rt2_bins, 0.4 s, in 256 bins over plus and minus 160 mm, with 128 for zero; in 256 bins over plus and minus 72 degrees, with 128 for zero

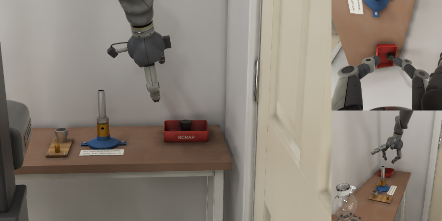R 488 -404 165, 29 -18 -94, 95 -5 31, 34, tips 0 -30 176, 30 125 157, 0 27 178, -30 125 157. Camera -972 -257 570, 95 -11 -31, -12 -99 -1

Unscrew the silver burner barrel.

0 122 168 148 149 124 61 203 128 128 128 128 129 128 128 128 128 128 128 128
